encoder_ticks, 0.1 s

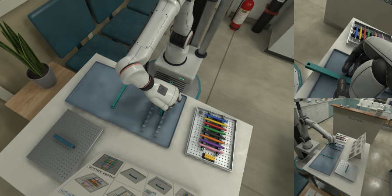R joints 5 14 96 -1 110 -134, 485 87 25, -27 -2 -96, -5 100 0, 6, tips 25 47 154, 25 87 157, 9 62 105, -14 57 94, -31 56 84. Torso joints 256. Base. Camera 853 142 682, -43 -18 -88, -45 89 4
2100,2210,3145,2040,3295,528,6,25,47,154,25,87,157,9,62,105,-14,57,94,-31,56,84,256,0,0,2048

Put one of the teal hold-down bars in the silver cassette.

2100,2214,3155,2049,3277,528,5,24,47,154,25,87,156,9,62,105,-14,57,93,-30,56,84,256,0,0,2048
